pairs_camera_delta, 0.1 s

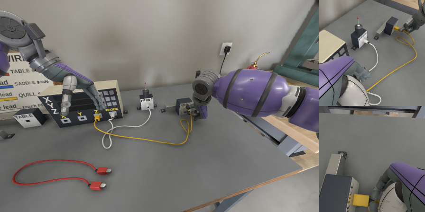R 136 42 552, -53 41 74, 82 45 34, 0, tips 16 37 106, 19 54 108, 6 45 63, -10 43 56. L -222 7 348, 27 96 1, -41 12 -90, 96, tips 15 12 123, 21 -106 124, 4 -106 125, -13 -107 122. Base. Camera 380, 0 -82 -58

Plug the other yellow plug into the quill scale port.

R: position x=-1 y=+0 z=+0 rotation rx=-0.1 ry=+0.0 rz=-0.1 grip=+7 thumb thumb_x=+2 thumb_y=-8 thumb_z=+1 index index_x=-1 index_y=+11 index_z=-1 middle middle_x=+0 middle_y=-1 middle_z=+6 ring ring_x=+0 ring_y=-2 ring_z=+7 | L: position x=+0 y=+0 z=+0
